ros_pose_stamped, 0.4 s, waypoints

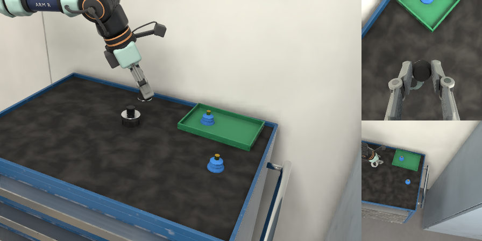R 278 101 111, 33 27 -90, 64 -77 0, 30. Base. Camera 653 -614 502, -31 80 -51, 92 39 6
pose: {position: {x: 0.2779, y: 0.1006, z: 0.1113}, orientation: {x: -0.917, y: -0.335, z: -0.206, w: 0.073}}
gripper: {position: 0.0299}
base: {forward: 0.0000, left: 0.0000, turn_left: 0.000}

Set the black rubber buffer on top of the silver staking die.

pose: {position: {x: 0.2318, y: 0.0899, z: 0.1020}, orientation: {x: -0.915, y: -0.341, z: -0.204, w: 0.073}}
gripper: {position: 0.0212}
base: {forward: -0.0001, left: -0.0001, turn_left: 0.000}
